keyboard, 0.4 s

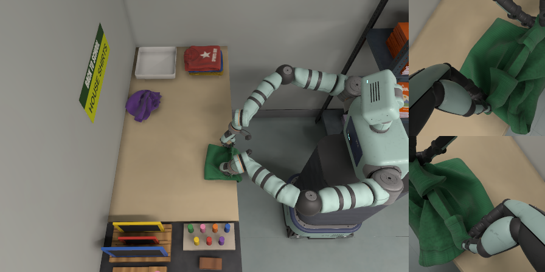R 107 1267 706, 26 97 -1, -95 25 -20, 2, tips 14 27 105, 16 41 105, 7 41 106. L 98 1266 561, 26 97 -2, 91 -25 -32, 1, tips 13 -29 106, 18 -43 106, 6 -42 106. Base. Camera 2129, -1 86 52, 100 1 0

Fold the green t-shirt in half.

R> a1 r2 x2 L> a1 r1 x1
